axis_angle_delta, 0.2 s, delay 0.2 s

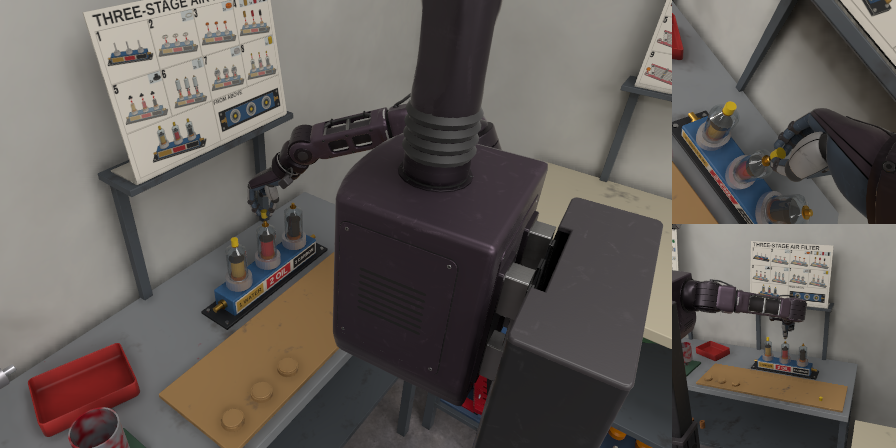R 542 -333 201, -1 0 -100, 99 17 -1, 9, tips 13 29 104, 20 51 105, 5 50 105, -8 35 50, -18 33 46. Base. Camera -91 410 852, 42 -70 -58, -85 -53 2

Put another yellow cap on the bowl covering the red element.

position: 0.2 -0.1 -0.4; rotation: -0.33 -0.88 -0.35 0.2; gripper: 0.0; thumb: 0.0 0.4 -0.1; index: 0.0 -0.2 -0.1; middle: 0.0 -0.1 -0.1; ring: 0.0 0.0 0.0; little: 0.0 0.0 0.0
base: 0.0 0.0 0.0
